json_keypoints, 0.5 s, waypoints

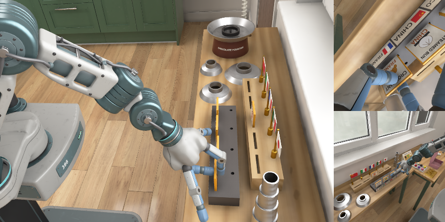R 550 -1 68, 49 8 -87, 87 -2 49, 0, tips 0 7 147, 124 0 137, 0 26 158, -128 0 134. Camera 588 -527 729, -18 74 -65, 98 14 -10
{"arm": {"points": [490.8, -10.2, 171.5, 541.5, -0.8, 62.7, 558.9, -1.2, 72.6], "thumb": [0.0, 7.1, 146.8], "index": [124.4, 0.0, 137.1], "middle": [0.0, 25.7, 158.0], "ring": [-127.9, 0.0, 134.2]}}

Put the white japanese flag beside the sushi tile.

{"arm": {"points": [490.8, -10.2, 171.7, 536.6, -0.6, 60.1, 563.8, -1.4, 75.6], "thumb": [0.0, 7.8, 146.0], "index": [126.1, 0.0, 135.3], "middle": [0.0, 38.6, 158.0], "ring": [-106.3, 0.0, 151.9]}}
